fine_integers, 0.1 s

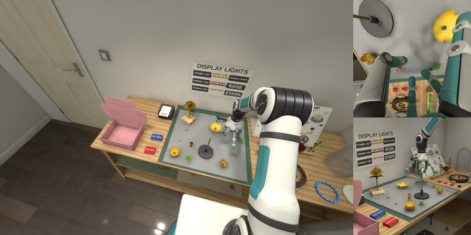R 647 -3 142, 0 0 -100, 47 -88 0, 45, tips 0 -31 147, 113 -37 129, 18 24 147, -18 25 147, -113 -36 129. Base. Camera 20 206 937, 64 16 -75, 24 -97 0
64689,-337,14215,30458,7565,-63,4483,0,-3053,14659,11259,-3677,12939,1783,2446,14668,-1807,2451,14684,-11258,-3632,12903,0,0,0

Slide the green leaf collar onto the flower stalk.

66659,-4973,12157,30411,7545,0,4482,0,-2980,14658,11182,-3654,12987,1752,2413,14667,-1775,2418,14682,-11278,-3626,12931,-17,-11,-1
